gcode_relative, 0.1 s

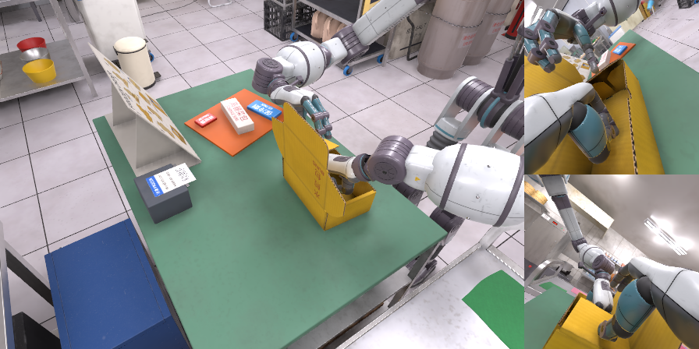R 596 -125 149, 7 74 -67, 5 67 74, 81, tips 22 8 153, 30 110 154, 6 110 154. L 616 -37 18, 19 -6 -98, -24 96 -11, 0, tips 30 -54 100, 29 -46 146, 8 -55 93. Base. Camera 1068 398 731, -35 -60 -72, -86 52 -1

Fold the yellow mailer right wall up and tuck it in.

T1 G91 G1 X-1.1 Y-9.0 Z-2.3 A-1.8 B0.1 C0.0 S81.4
